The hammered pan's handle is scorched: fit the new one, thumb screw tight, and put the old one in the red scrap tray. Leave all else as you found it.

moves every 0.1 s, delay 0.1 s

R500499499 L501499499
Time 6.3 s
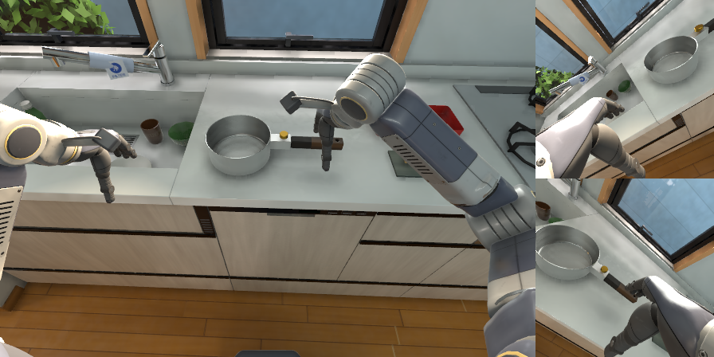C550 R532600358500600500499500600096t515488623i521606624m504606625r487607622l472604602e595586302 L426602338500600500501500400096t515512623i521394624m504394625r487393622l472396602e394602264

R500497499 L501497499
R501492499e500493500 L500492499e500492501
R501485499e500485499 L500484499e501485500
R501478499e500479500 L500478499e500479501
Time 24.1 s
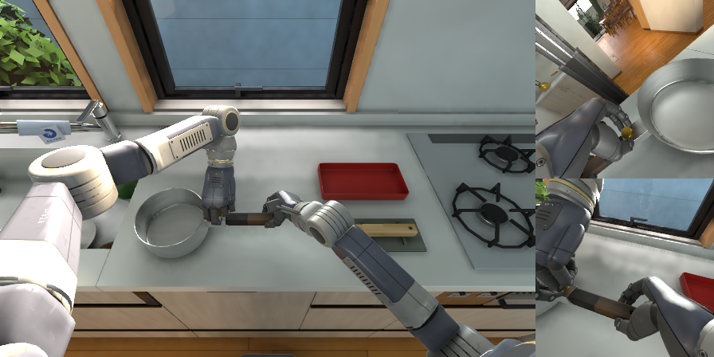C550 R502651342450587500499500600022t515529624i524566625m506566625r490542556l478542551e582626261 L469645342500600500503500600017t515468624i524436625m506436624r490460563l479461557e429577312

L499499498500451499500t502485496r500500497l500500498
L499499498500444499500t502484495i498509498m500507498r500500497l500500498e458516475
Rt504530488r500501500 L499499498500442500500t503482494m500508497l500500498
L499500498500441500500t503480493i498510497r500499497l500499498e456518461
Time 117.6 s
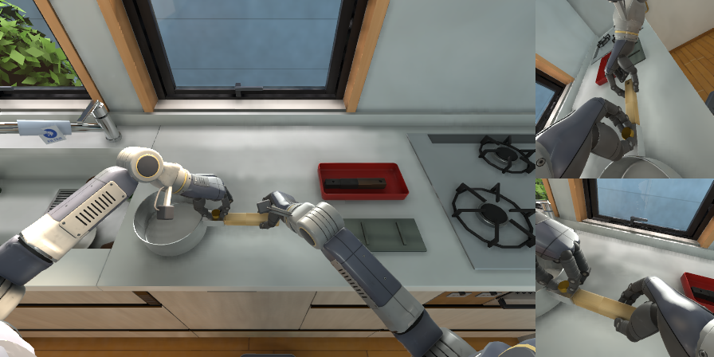C550 R499652342452587501502499600023t516528624i524566625m507566625r490543556l478542551e576629260 L468645342500600499403500475015t516468624i524438625m505438625r490459558l479459553e397599275

L501499499500556500500
L501499499499558500500e534477549
L502499499499558500500r499499499
L502499499500558500500e544477541
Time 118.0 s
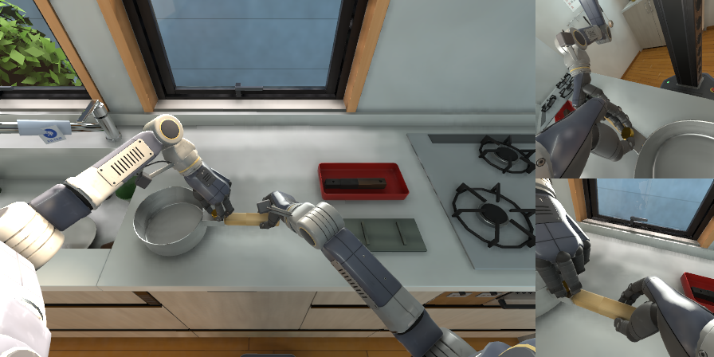C550 R499651342452588501502499600023t516528624i524566625m507566625r490543556l478542551e576629259 L468645342500600499418500558015t516468624i523438625m505438625r490458556l478459551e407591294

L502499498500558500500
L502499498500557500500
L501499498500552500500t499481493r500499500e535483519
L501498499500533501500
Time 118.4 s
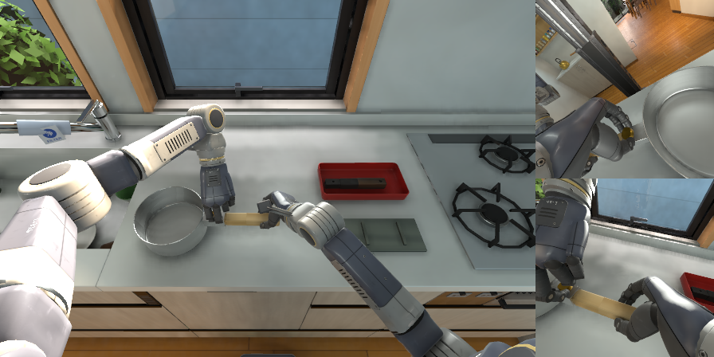C550 R499651342452588501502499600023t515528624i524566625m507566625r490543556l478542551e576629259 L468645342500600499491501600015t516468624i523438625m505438625r490458556l478459551e425582309

L500498499500513501500
L500499498
hold
hold
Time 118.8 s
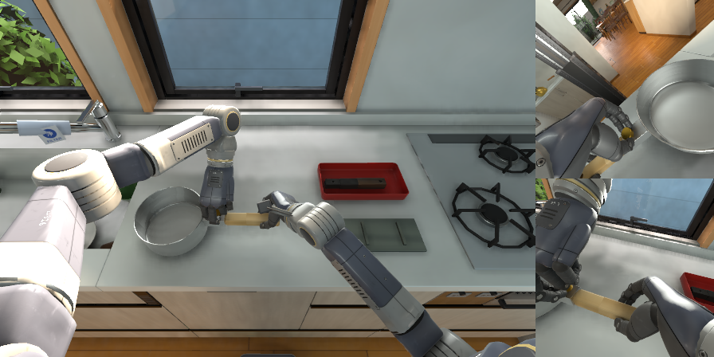C550 R499651342452587501502499600023t515528624i524566625m507566625r490543556l478542551e576629259 L468644342499600499512501599015t515469624i523438625m505438625r490457556l478459551e430579311

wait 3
L500498498
hold
hold
L500498499t500487496i499508498m501505498
L500498500500495500500t500496499i500502499m500502499
L500499499500476500500t500501500i500499500m500499500
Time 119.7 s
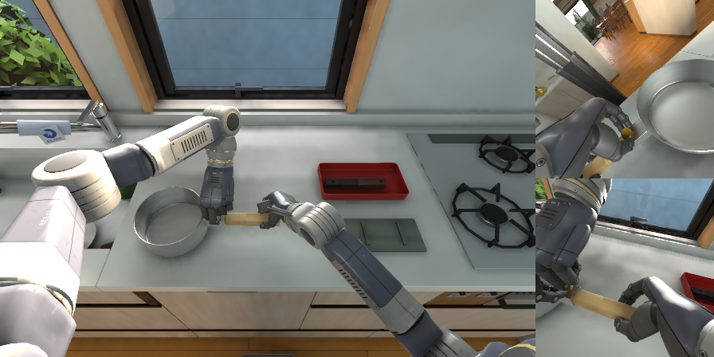C550 R499651342452587501502499600023t515528624i524566625m507566625r490543556l478542551e576629259 L468644342499600499512501599016t515469624i524438625m505438625r490457556l478459551e430579311

L499499499501457500500t500502500i500498500m499498500
L498499499501448500500t501503500i499496500m500497500e465514481
L498499498500446500500t501504500i500496500m500497500
L499499498500447500500t500503500m500497500e461519469
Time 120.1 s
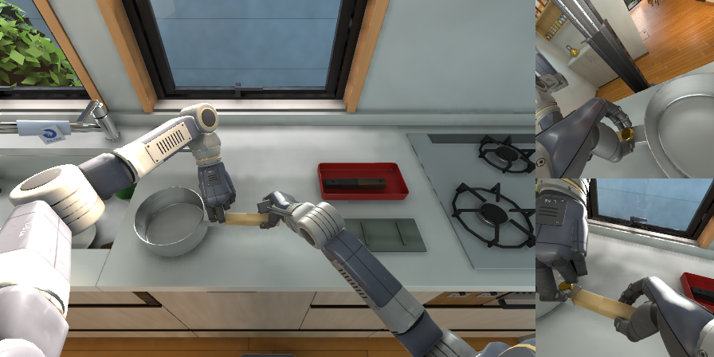C550 R499651342452587501502499600023t515528624i524566625m507566625r490543556l478542551e576629259 L468644342499600500457500590021t515471624i524436626m505435625r490457556l478459551e420584306

L499500498500447500500i500498500
L499500498500447500500t500501500r500502502l500501501e465520459
L500499498500447500500i500499500m501500500r500503504l500501503
L501499497500448500500i500499500m501500500
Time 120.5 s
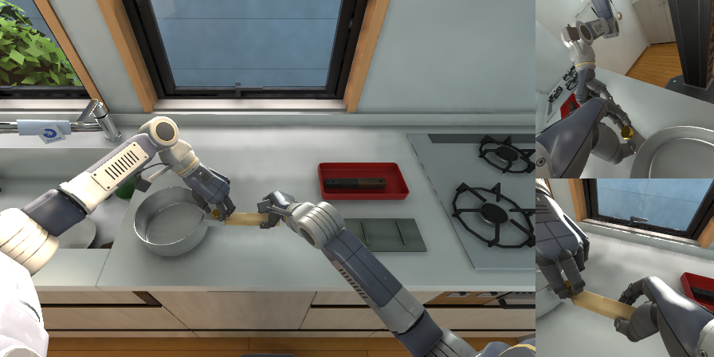C550 R499651342452587501502499600023t515528624i524566625m507566625r490543556l478542551e576629259 L468644342500600499405500530027t515474624i523433625m505432625r490457556l478459551e403592290

L501499497501449500500r500502503e482514461
L501500498500451500500r500500502l500500502
L501500498500454500500r500500502
L502499498500455500500
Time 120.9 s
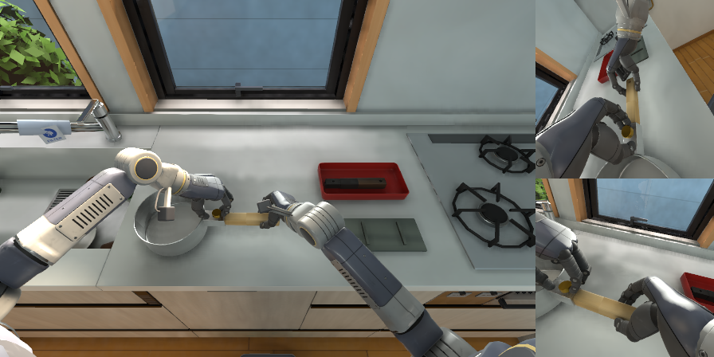C550 R499651342452587501502499600023t515528624i524566625m507566625r490543556l478542551e576629260 L468644342500600499411500454028t515475624i524431625m506432625r490460561l478460554e396599273

L502499498500454500500r500500502l501500502
L501499499501453500500r500500502
L501499500501450501500r500500502
L501499500500453501500r500500502l500500502
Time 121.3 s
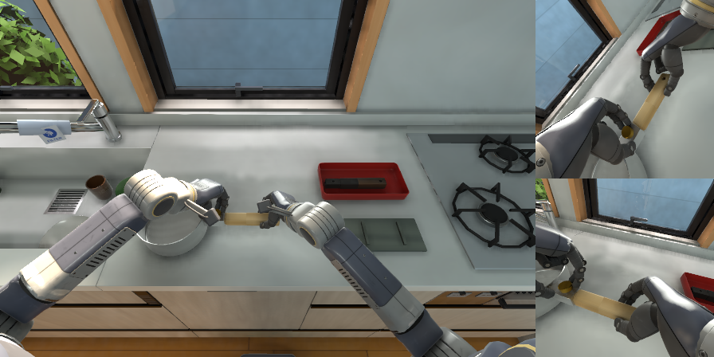C550 R499651342452588501502499600023t515528624i524566625m507566625r490543556l478542551e576629260 L468644342501600500462500407028t515475624i524431625m506432625r490460563l478460556e401609266

L501500500500471501500r500500502
Rt500521493m499490497 L500501500500489501500
Lr500500501l500501501
hold
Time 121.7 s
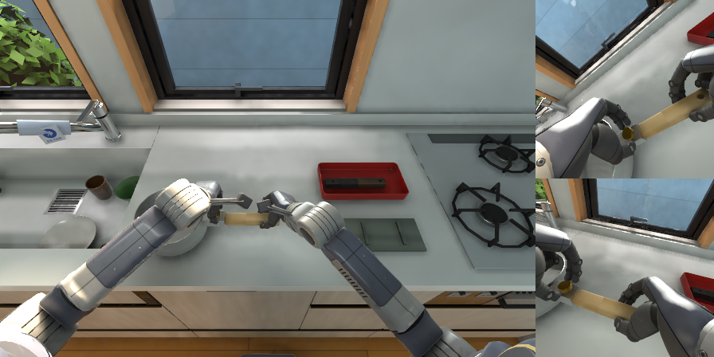C550 R499651342452587501502499600023t515528624i524566625m507566625r490543556l478542551e576628260 L468644342501600501507501400028t515475624i524431625m506432625r490460565l478460558e411617268

hold
Ll501500501
Ll501500501
hold
L500500500
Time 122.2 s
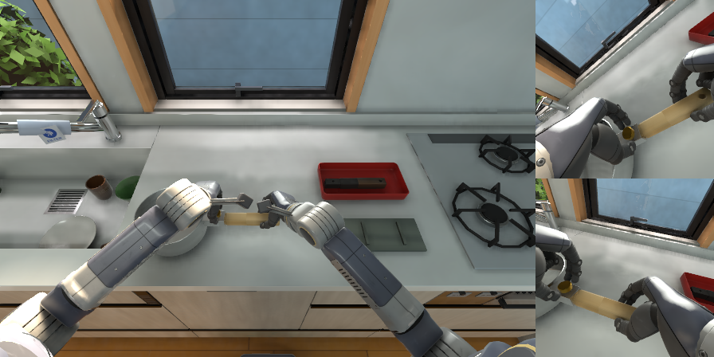C550 R499651342452587501502499600023t515528624i524566625m506566625r490543556l478542551e576629260 L468644342500600500507500400028t515475624i524431625m506432625r490460566l479461559e411617268

hold
hold
Lt500499500i500502500m500502500
Lt500490500i500510500m500510500
Lt500496499i500502499m500502499
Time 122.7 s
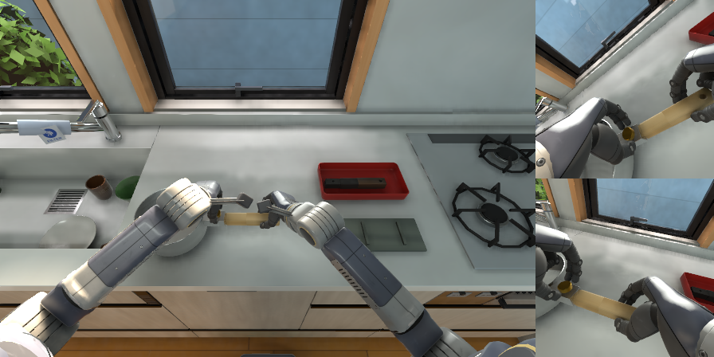C550 R499651342452587501502499600023t515528624i524566625m506566625r490543556l478542551e576629260 L468644342500600500507500400027t515474624i524432625m506433625r490460566l479461560e411617268

L500500499500501500500t501487497i499506498m500506498r500499498l500500498
L500500499500503500500t502478492i498509496m500508495r500500497
L500499499500504500500t503472490i498514496m499513495l501500497
L500499499500509500500t502474490r500500497
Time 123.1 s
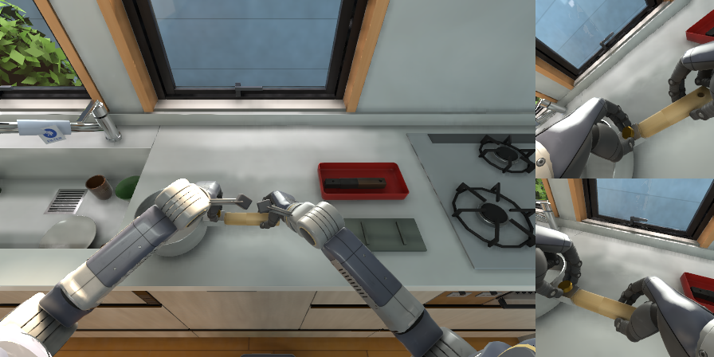C550 R499651342452587501502499600023t515528624i524566625m506566625r490543556l478542551e576629260 L468644342500600500504500400016t516468624i523436625m506437624r490460564l479461558e411617268

L500499500500516500500i498515496r500500497l501499498e486491497
L500499500500529500500i498514495l500500498
L500500499500542500500r500500497l500500498
L500500499500547500500t502474489l500500498
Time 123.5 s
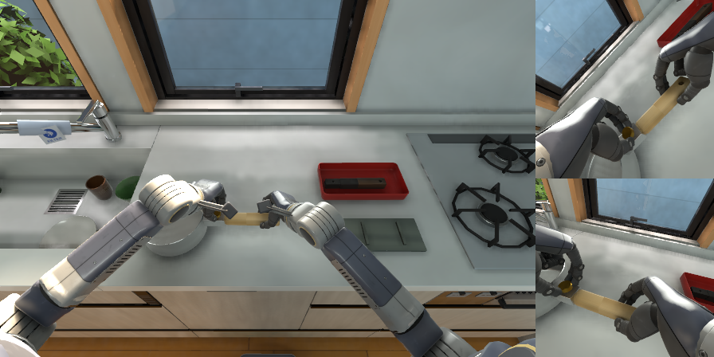C550 R499651342452587502502499600023t515528624i524566625m506566625r490543556l478542551e576629260 L468645342500600500461500408015t516468624i523437625m505438624r490460560l479460555e401610266

L500500499500546500500
L499500499500546499500r500499497l500499498
L500499500500546499500
L500499500500547500500
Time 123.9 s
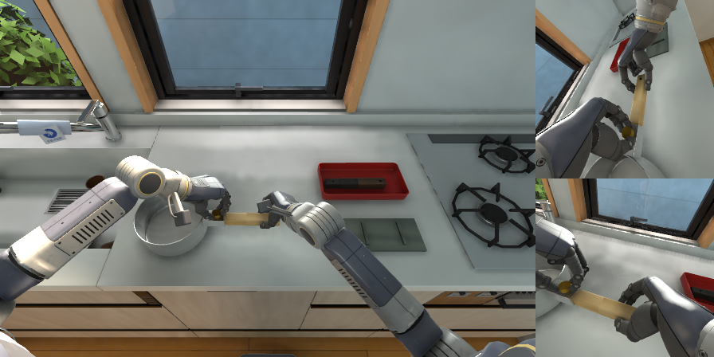C550 R499651342452587501502499600023t515528624i524566625m506566625r490543556l478542551e576629260 L468645342500600500411500455015t516467624i523436625m505438624r490459557l479459553e395598274

L501499500500548500500t501475490r500499499l500499498
L501499499499549500500
L501499499499549500500e525483542
L502499499500549500500t500475490m500512494r499498499
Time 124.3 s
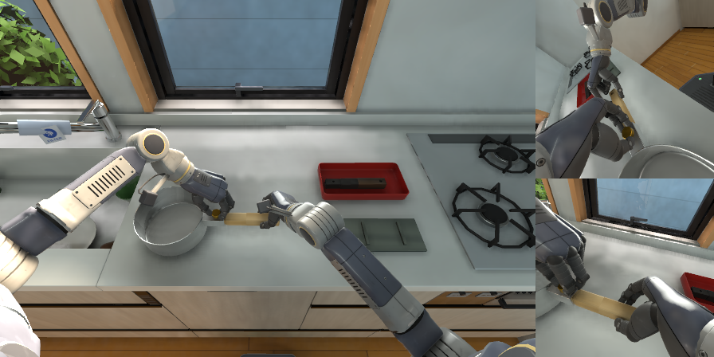C550 R499651342452588501502499600023t515528624i524566625m506566625r490543556l478542551e576629259 L468645342500600500402500518015t516467624i523436625m505438624r490459557l478459551e400594285

L502499499500549500500
L501499499500545500500e535482535
L501499499500541500500
L500499498500536500500
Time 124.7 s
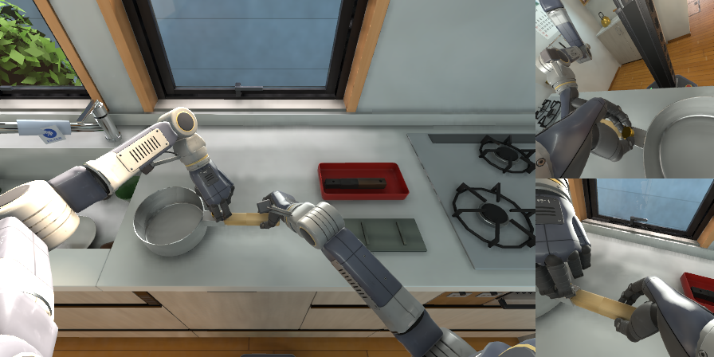C550 R499651342452587501502499600023t515528624i524566625m506566625r490543556l478542551e576629259 L468645342500600500443500582015t516467624i523437625m505438624r490457556l478458551e416584304

L499499498500531500500
L499499499500526501500e521489513
L499499499500523501500t497475490m501511495
L499499499500520500500
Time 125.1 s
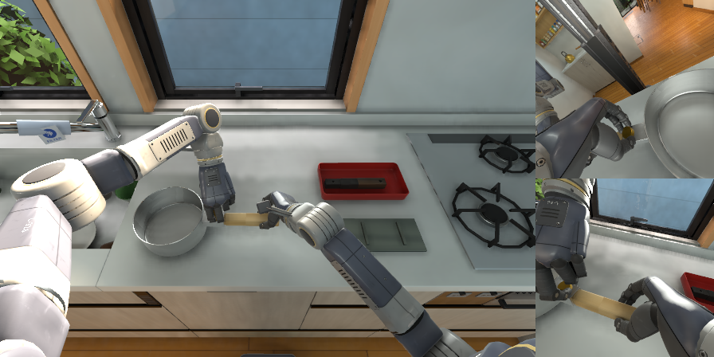C550 R499651342451587501502499600023t515528624i524566625m506566625r490543556l478542551e576629259 L468644343500600499478500597014t519467624i523436625m505439624r490457556l478458551e423581308

L499499499500517500500t494476490i499515495
L499499498500512500500
L499499498501506500500
L498499499501503501500
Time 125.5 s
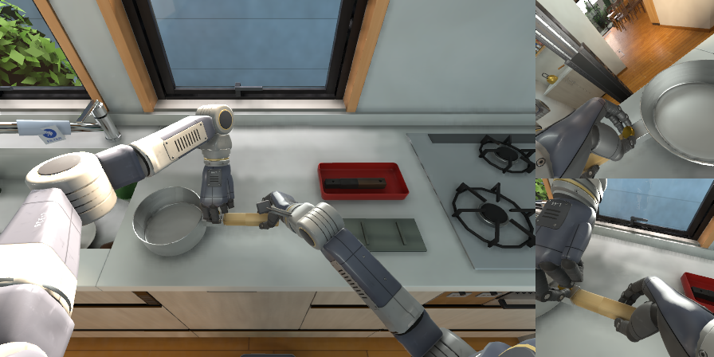C550 R498651342451587501502499600023t515528624i524566625m506566625r490543556l478542551e576629259 L468645342500600499500501600014t519467624i524436625m505440624r490457556l478458551e428579311

Lt492475489m500509496
hold
L499499498500500500500
hold
L499499498500504500500
L498499498500509500500t492476489
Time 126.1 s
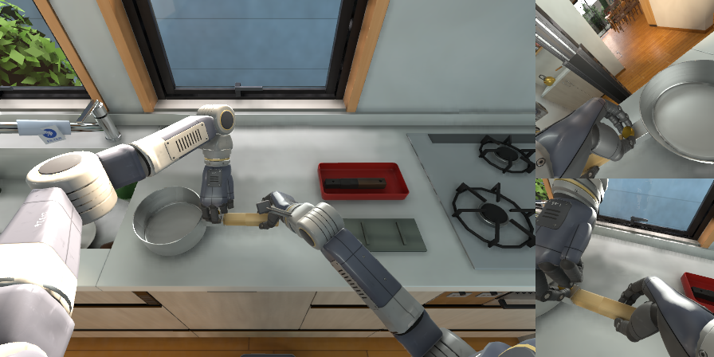C550 R498651342451587501502499600023t515528624i524566625m506566625r490543556l478542551e576629259 L468645343500600499501501600014t518467624i524436625m505440624r490457556l478458551e428579311

L498499498500508500500
L498499498500505500500
Lt490476490
hold
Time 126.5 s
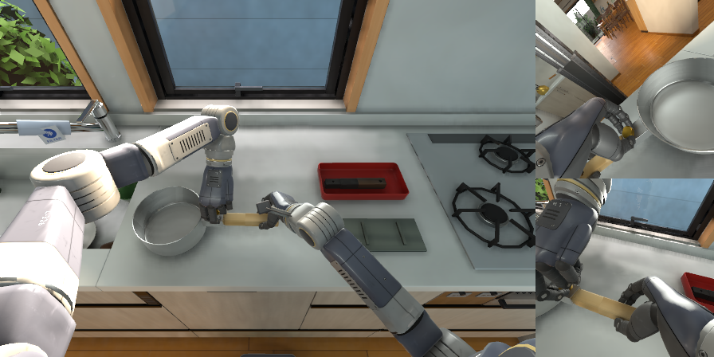C550 R498651342451587501502499600023t516528624i524566625m506566625r490543556l478542551e576629259 L468644343500600499511501599013t519467623i525436625m504440624r490457556l478458551e430579311

hold
Rt500513497i499494499m500494498 L498498498t494486495i498509498m501506498
Rt500502500i500499500m500499500 L498496498501501501500t499497499i500502500m500501500
Rt500499500i500501500m500501500 L498486498t500501500i500499500m500499500e496487502
R504497500t499498500i500503500m500503500 L497475497500497500500t500502500i500498500m500497500e491476503
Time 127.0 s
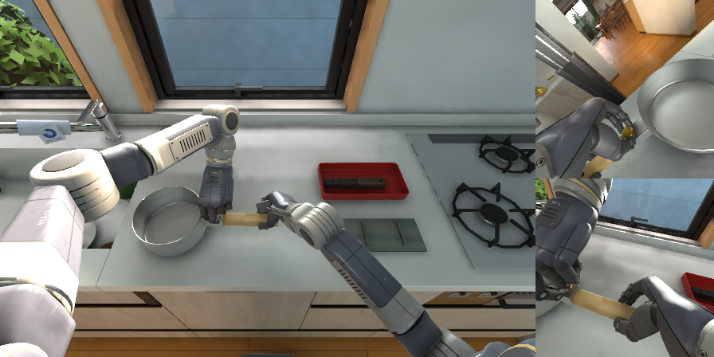C550 R498651342451587501502499600025t516526625i524566625m506566625r490543556l478542551e576629259 L468643342499600499512501599016t518468624i525435626m504439625r490457556l478458551e429579311

R509486499t499497500i500504500m500504500e508496506 L494472493500479500500t501505500i500495500m500495500e476476497
R514475497t499494500i500506500m500506500r500499501l500499501 L490475488500461500500t499514501i500487500m500486501r500501502l500501501e459487486
R518471492t500486500i500514500m500513500r500500503l500500503 L485475484500453500500t498520501i499482500m501481501r500502506l501502505e446498473
R520471486m500513500r500499504l500499503 L482475481500451499500t497517501i499486500m502484501r500502504l500502504e441501463
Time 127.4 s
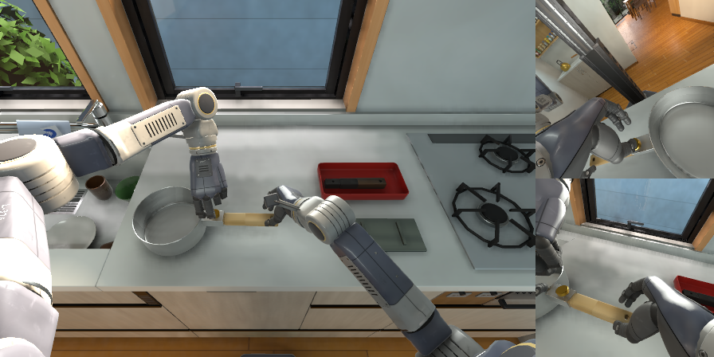C550 R503644341451587502502499600034t515522625i524571625m506572625r490543557l478541551e578628260 L464632339499600500473500596031t518475624i525428625m504431625r490458557l478459551e418570309

R523472479r500497505l501498506 L480475478500451499500t498510500r500501507l501501506e441500454
R526471474r500498506 L479475476500451500500m501496500r500501505e446505446
R528471471i500501500l500500503 L479475475500452500500l501500504e453506440
R527473473r500501503l500500502 L481476477500455499500r500500502e462501440
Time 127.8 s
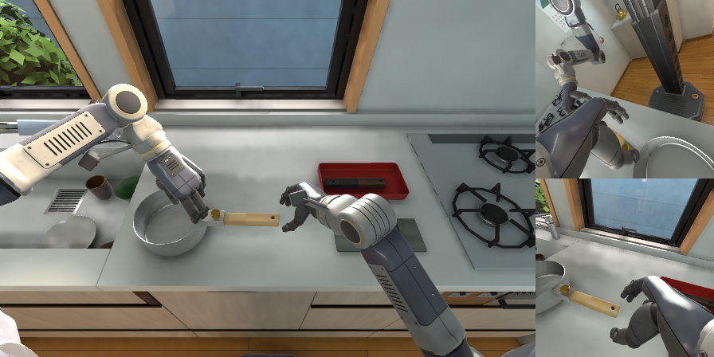C550 R515631333451587502502499600056t515511625i524582625m506583625r490540563l479539557e581628253 L455621330499600500414500551056t516489625i524417625m506418626r490460564l479461558e393571289

R519481481r500500502l500500502 L487483483500472499500r500500501
R511491490l501500501 L493491491499490500500
R505498497l501500501 L497496498
R502500500
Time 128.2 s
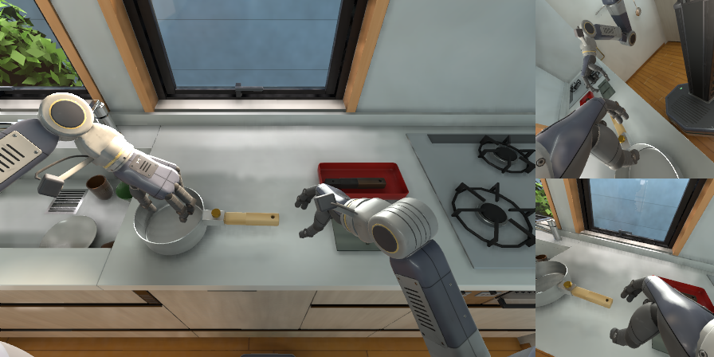C550 R522624326452587502502499600057t515511625i524582625m506583625r490540566l479539559e581629249 L450614324500600500402500519057t515489624i524417625m506417626r490460566l479461559e382570271

L501500499500500500500
hold
L500499497
hold
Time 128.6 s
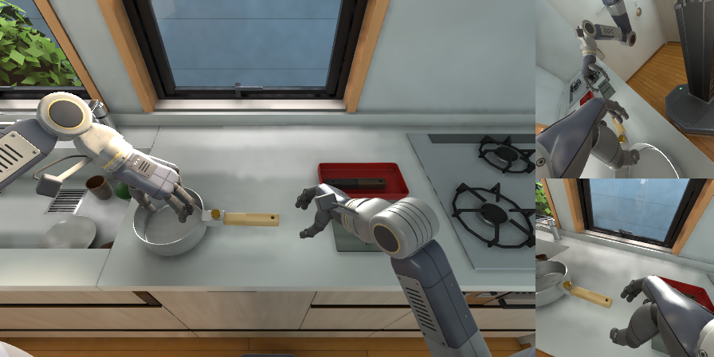C550 R521624326452587501502499600057t515511625i524582625m506583625r490540566l479539560e582628248 L450614324500600499402500519057t515489624i524417625m506417626r490460566l479461559e382570270

R501500499
hold
hold
hold
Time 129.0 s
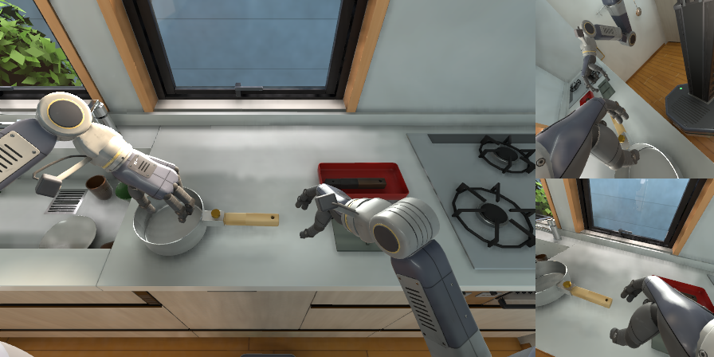C550 R522624326452587501502499600057t515511625i524582625m506583625r490540566l479539560e581628248 L450614324500600499402500519057t515489624i524417625m506417626r490460566l479461559e382570270

hold
hold
hold
hold
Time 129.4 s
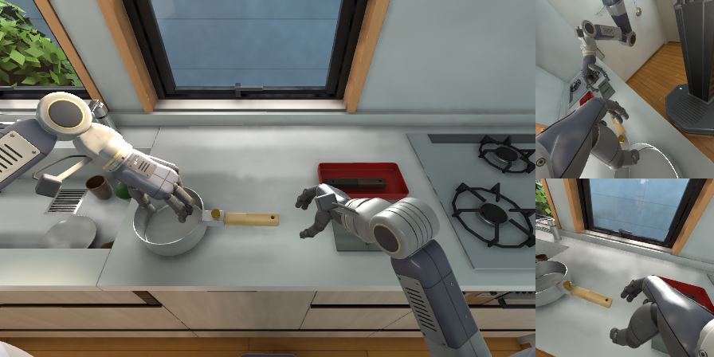C550 R522624326452587501502499600057t515511625i524582625m506583625r490540566l479539560e581628248 L450614324500600499402500519057t515489624i524417625m506417626r490460566l479461559e382570270

hold
hold
hold
hold
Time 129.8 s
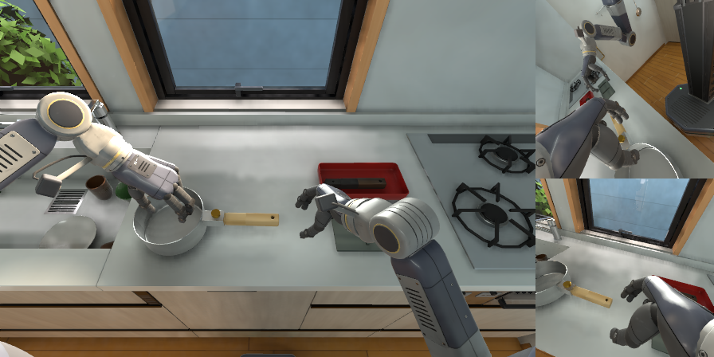C550 R522624326452587501502499600057t515511625i524582625m506583625r490540566l479539560e581628248 L450614324500600499402500519057t515489624i524417625m506417626r490460566l479461559e382570270

done
